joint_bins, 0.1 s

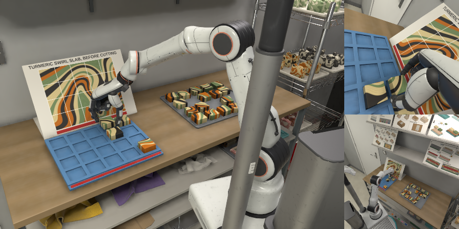R joints -31 21 99 25 37 -64, 565 409 53, -1 0 -100, 48 88 -1, 44, tips 22 21 177, 21 110 178, 9 63 94, -14 59 84, -31 58 76. Torso joints 461. Base. Camera -507 507 724, 80 -29 -52, -32 -95 4

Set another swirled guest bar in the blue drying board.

128 129 129 131 126 126 53 128 128 128 128 128 128 128 128 128 128 128 128 128 128 128 128 128 128 128
